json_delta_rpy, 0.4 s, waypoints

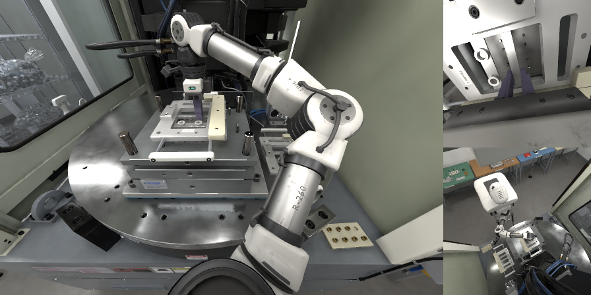R 709 74 449, -1 -2 -100, 100 -1 -1, 16. Base. Head 0 40. Camera 257 0 686, 77 0 -64, 0 -100 0

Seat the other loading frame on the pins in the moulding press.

{"arm": {"position": {"x": -2.1, "y": 0.1, "z": -4.0}, "rotation": {"roll": -0.1, "pitch": 0.3, "yaw": 0.0}, "grip": 0.00}, "base": {"forward": 0.0, "left": -0.2, "turn_left": 0.0}}
